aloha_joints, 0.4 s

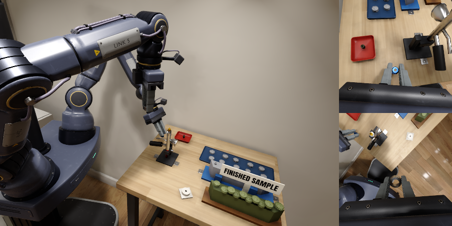R joints -7 34 52 69 -38 105 -158, 432 -34 344, 0 0 -100, 52 -85 0, 27. L joints 26 21 14 126 20 4 113, 460 231 66, 52 -27 -81, -46 -89 0, 15. Torso joints 488. Base. Camera 535 -544 606, -6 88 -48, 99 11 9
[0.462, 0.366, 0.242, 2.193, 0.341, 0.061, 1.968, 0.14, -0.119, 0.598, 0.914, 1.208, -0.671, 1.828, -2.765, 0.25, 0.488, 0.000, 0.000, 0.000]

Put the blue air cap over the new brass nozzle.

[0.082, 0.165, 0.012, 2.085, 0.111, 0.376, 2.332, 0.00, -0.119, 0.599, 0.914, 1.206, -0.671, 1.828, -2.766, 0.00, 0.488, 0.000, 0.000, 0.000]
